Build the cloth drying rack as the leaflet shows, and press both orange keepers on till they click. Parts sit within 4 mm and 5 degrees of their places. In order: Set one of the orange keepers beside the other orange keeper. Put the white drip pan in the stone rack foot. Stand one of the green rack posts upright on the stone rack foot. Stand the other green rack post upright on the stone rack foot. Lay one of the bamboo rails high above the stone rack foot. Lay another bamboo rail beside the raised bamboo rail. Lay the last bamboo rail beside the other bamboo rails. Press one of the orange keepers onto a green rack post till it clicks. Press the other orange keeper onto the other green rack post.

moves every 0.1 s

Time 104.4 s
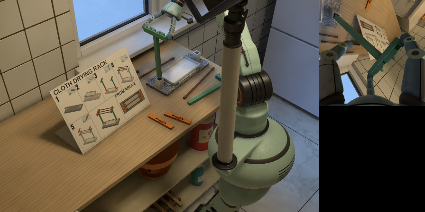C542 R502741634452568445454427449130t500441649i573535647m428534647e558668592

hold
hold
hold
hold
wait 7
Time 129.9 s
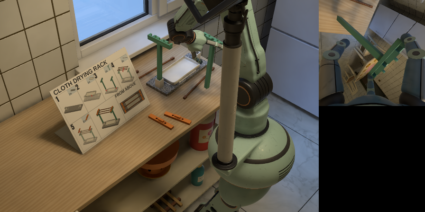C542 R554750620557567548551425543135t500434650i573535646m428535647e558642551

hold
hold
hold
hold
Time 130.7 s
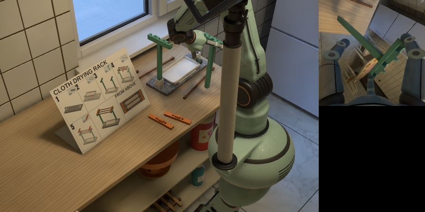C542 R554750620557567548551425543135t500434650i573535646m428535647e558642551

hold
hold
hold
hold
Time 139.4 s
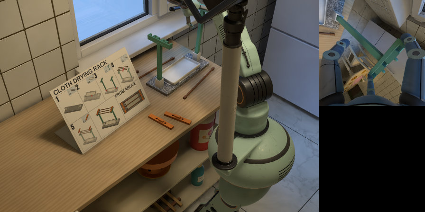C542 R548747688547569554546428552135t500434650i573535646m428535647e552664585

R497503497502500499500
R496503497502500498500
R496503496502500498500
R497503496
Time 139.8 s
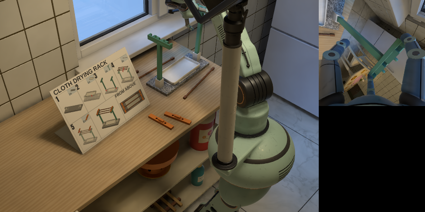C542 R547748687549567556545426550135t500434650i573535646m428535647e551664584

R497502497501500499500
R497502497502500499500
R497503497502500498500
R497503496
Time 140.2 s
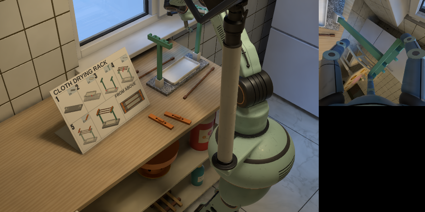C542 R546749685550565558543424548135t500434650i573535646m428535647e550664584

R497503497501500499500
R498503497502500499500
R498504498
R499505499
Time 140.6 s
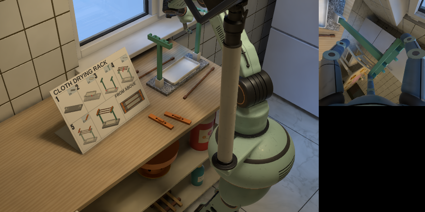C542 R545751684551563559542422547135t500434650i573535646m428535647e548665584

R500505500
R500505500
R500505500
R500505500
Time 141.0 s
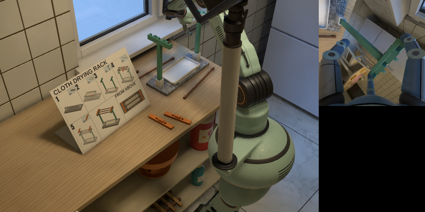C542 R545753684551563559542422547135t500434650i573535646m428535647e548666585

R500505500
R500505500
R500505500
R500505500
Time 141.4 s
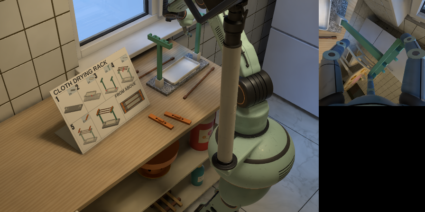C542 R545755684551563559542422547135t500434650i573535646m428535647e547667585

R500504500
R500504500
R500504499
Ri485498504
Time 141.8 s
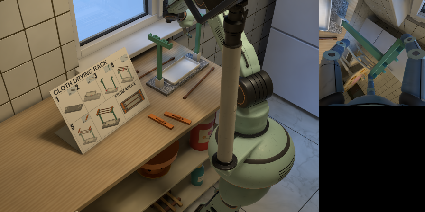C542 R545757684551563559542422546136t500434650i573536646m428536647e547667586

R500500501
hold
hold
R500500500
hold
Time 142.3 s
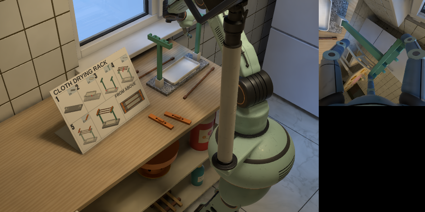C542 R545757684551563559542422547136t500434650i572536646m428536647e547667586

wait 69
Ri486496504m514495504
Rt500494498i492499502m509499502
Rt500483494i501504498m499504498
Rt500476491i507508495m493508495
Ri508509495m492509495
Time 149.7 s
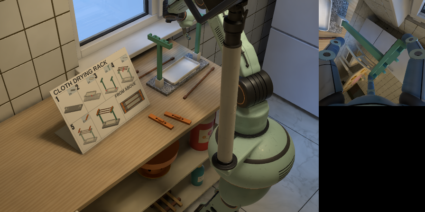C542 R545757684551563559542422547142t500419645i574539644m426539645e547667586

Ri507509495m493509495
Rt500496498i503504497m497505497
Ri500502499m500502499
hold
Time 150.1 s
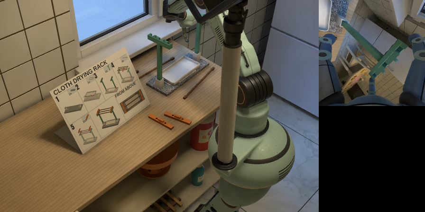C542 R545757684551563559542422547142t500408641i580546640m420547640e547667586

hold
hold
R500496500
R500492500
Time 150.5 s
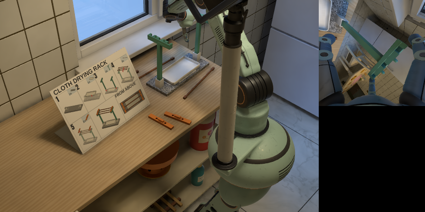C542 R545756684551563559542422547142t500408641i580546640m420546640e547667586

R500485500
R500481500
R500483500
R500490500
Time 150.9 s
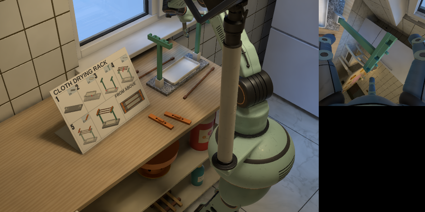C542 R545749684551563559542422547142t500408641i580546640m420546640e549664583

R500495500
hold
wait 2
Rt500501501i499499501m501499501
Rt500503502i497498502m503498502
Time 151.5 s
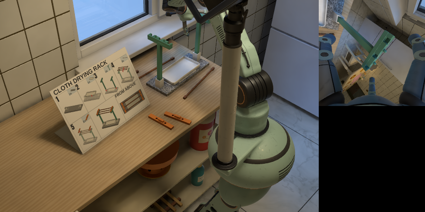C542 R545748684551563559542422547142t500408641i579546641m421546641e549664583

Rt500506504i494496504m506496504
Rt500508505i493496505m507496505
Rt500507504i494496505m506496505
hold
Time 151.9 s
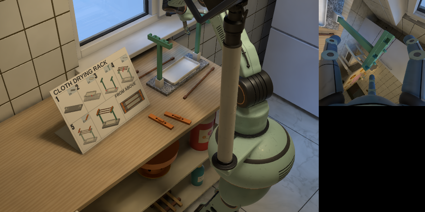C542 R545748684551563559542422547142t500417646i573542645m427542646e549664583

hold
hold
hold
R500501497500501501500t500512500i489494500m511494500
R500504492500502502500
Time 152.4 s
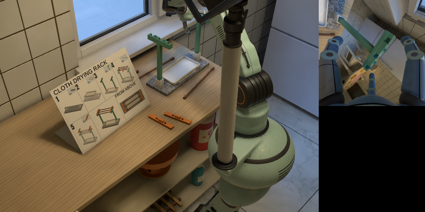C542 R545748683551563558543423546136t500424647i566538648m434538648e549663583

R499511483501506506500
R496518476501511510500t500507499i492495499m508496499
R490525476501517514500t500506500i491495500m509495500
R484532480501521518500t500506500i490494500m509495500
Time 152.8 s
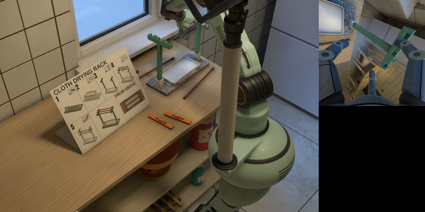C542 R542757674550571550564431534112t500434647i555532647m445532647e548663581

R477538487501525521500t500506500i490494500m509494500
R472541495500528523500t500507500i490494500m509494500
R466547500499531524500t500507500i490494500m509494500
R462550504499533525500t500508500i490494499m510494500
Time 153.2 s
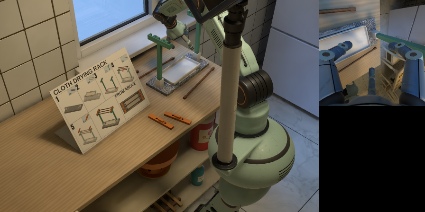C542 R528777671540587530591458498090t500442647i543525647m455525647e542674589

R461550507498533524500t500508500i490494495m510494496
R462549509497533524500t500509500i489494491m510494492
R463549509496532523500t500508500i488493487m511494489
R464547510495531521500t500511496i490494490m511494489
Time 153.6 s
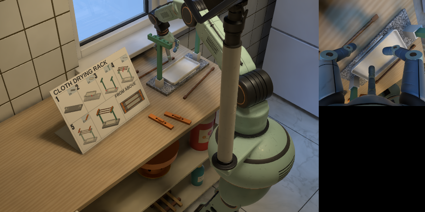C542 R513796673522597512590485459065t500451647i531518638m467519640e538695600

R468541509495528518500t500512492i491495494m510495493
R474533507496522515500t500512489i491495498m509495496
R484521504497514510500t500512490i495497500m507496499
R492511503499507506500t500510493i496498500
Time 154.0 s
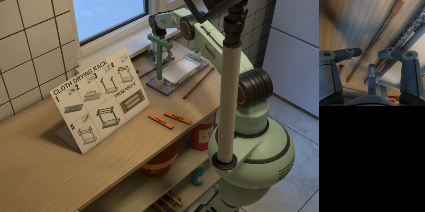C542 R500811676502600500572499430037t500468635i521512633m479512633e538714606

R497504502500503503500t500508497
Rt500506499
Rt500505500
Rt500499501m501499500
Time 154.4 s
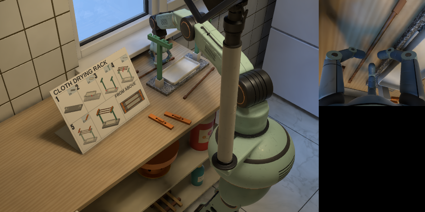C542 R500812676500600500571500429030t500476633i519511633m480511633e538715606

R500501500t500503500m501500500
R500502500
R500503500
R500504500
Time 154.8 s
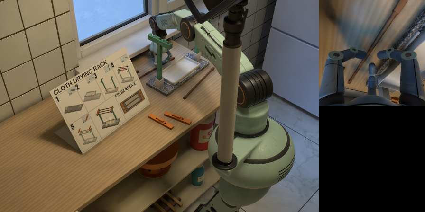C542 R500813676500600500571500429028t500478633i519511633m481511633e538715606

R500505500
R499505501
R499505501
R500505500500501501500
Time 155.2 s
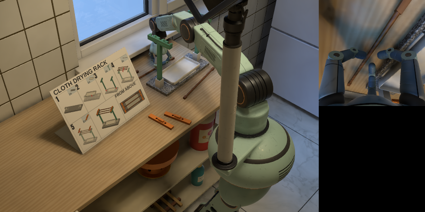C542 R499815676500600500571500429028t500478633i519511633m481511633e538718607

R500506500
R500505500
R500505500
R500505500
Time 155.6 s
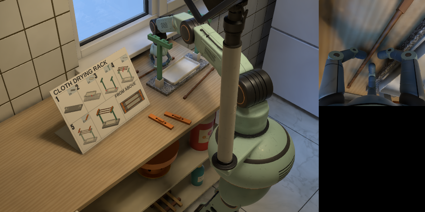C542 R499817676499600500570500429028t500478633i519511633m481511633e538719607

R500505500
R500505500
R500505500
R500505500
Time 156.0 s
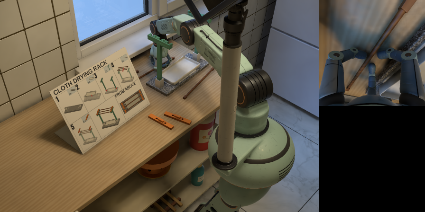C542 R499820676499600500570500429028t500478633i519511633m481511633e538721607

R500505500
R500500500
Rm499500500
hold
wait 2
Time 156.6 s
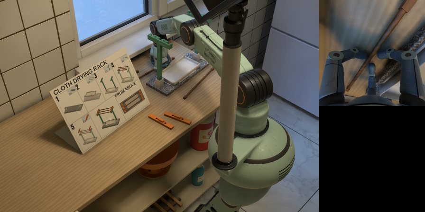C542 R499820676499600500570501429028t500478633i519511633m481511633e538721607

hold
Rt500502500i498499500m502499500
Rt500505500i496497500m504497500
hold
R500501500t500504500i496497500m504497500
Rt500504500i495498500m504498500
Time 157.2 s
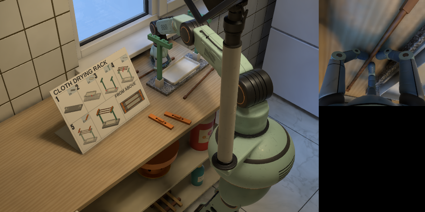C542 R499820676499600500570501429019t500483633i516509633m484509633e538721607

Ri495498500m504498500
Rt500499500i495498500m504498500
Ri496497500m505497500
Ri496497500
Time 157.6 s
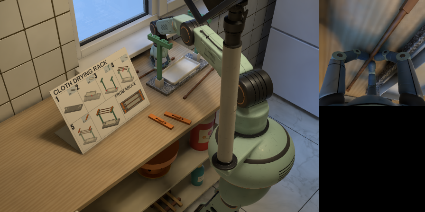C542 R499820676499600500570501429013t500483633i511507633m488507633e538721607

Ri496497500m505497500
Ri496497500m505497500
Ri495497500
Ri496497499m505497499
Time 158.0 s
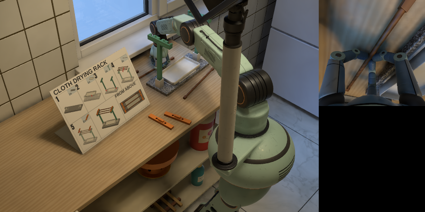C542 R499820676499600500570501429007t500481633i507505634m493505634e538721607

Rt500504498i498498497m502498497
Rt500506497i495497495m505497495
Rt500507496i494496494m506496494
hold
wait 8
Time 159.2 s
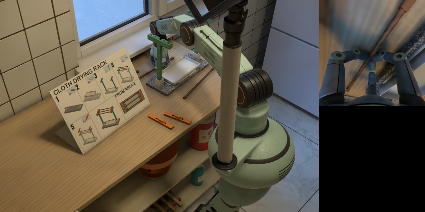C542 R499820676499600500570501429006t500483632i507504632m493505632e538721607

R500499500
R500498500
R500495500
R500491500
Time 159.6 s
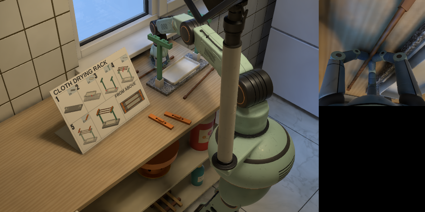C542 R499818676499600500570501429006t500483633i507504632m493505632e538720607

R500488500
R500487500
R500491500
hold
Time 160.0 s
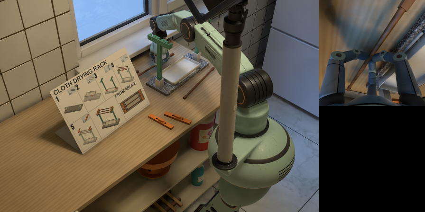C542 R499814676499600500570501429006t500483633i507504632m493505632e538716607

hold
R500495500
R500489499
R501476499
R502464498
